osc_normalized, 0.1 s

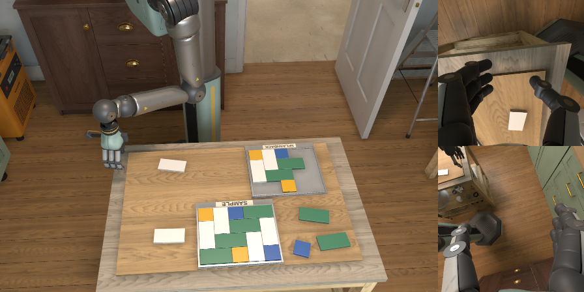R 324 -380 1329, 39 46 -80, 74 -67 -2, 126, tips 0 -75 145, 23 74 147, 0 74 147, -23 74 147. L 403 294 909, 0 2 -100, -65 -76 -1, 59, tips 0 39 145, 23 -37 147, 0 -37 146, -23 -37 147. Base. Camera 610 1307 2063, -36 -56 -75, -84 54 0

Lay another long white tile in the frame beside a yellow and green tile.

[-0.011, 0.006, 0.004, 0.000, 0.000, 0.000, -1.00, 0.000, 0.000, 0.000, 0.000, 0.000, 0.000, 0.000, 0.000, 0.000, 0.000, 0.000, 0.000, -0.007, 0.004, 0.002, 0.000, 0.000, 0.000, 0.06, 0.000, 0.000, 0.000, 0.000, 0.000, 0.000, 0.000, 0.000, 0.000, 0.000, 0.000, 0.000, -0.117, 0.071, 0.000]
